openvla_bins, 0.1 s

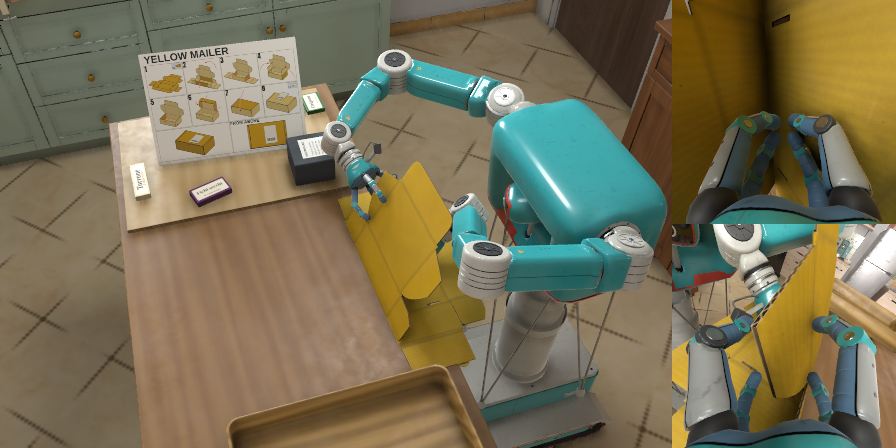R 117 -48 1709, 55 78 -30, -82 57 -3, 86, tips 0 -49 123, 48 0 124, 0 50 123, -49 0 123. L 145 93 1690, -78 56 27, 19 -19 96, 16, tips 0 15 124, 14 0 123, 0 -14 123, -14 0 123. Base. Camera 1329, -2 -68 -73

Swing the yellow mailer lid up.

131 128 133 131 109 126 166 128 128 128 129 128 128 128 128 128 128 128 128 128 128 128 128 128 128 46 128 128 128 128 128 128 128 128 128 128 128 128 128 128 128
